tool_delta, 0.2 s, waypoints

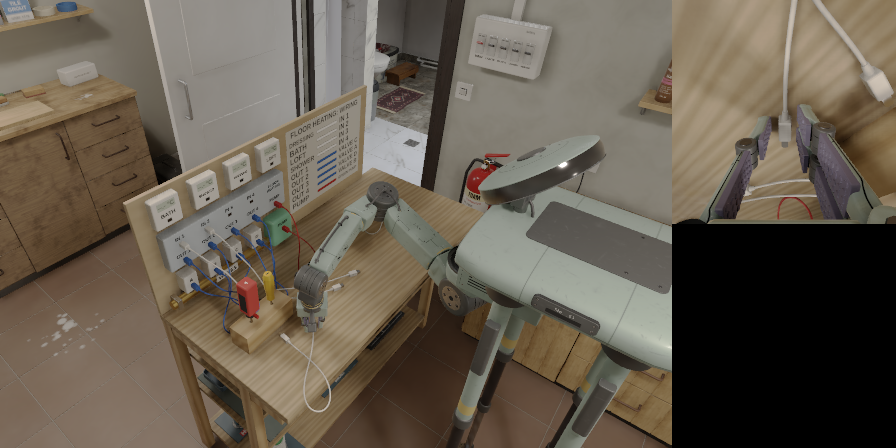R -55 1091 918, 0 97 26, -100 0 -2, 27. Base. Camera 1919, 1 62 79, 100 -1 0

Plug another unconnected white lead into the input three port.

R501500504500500500473
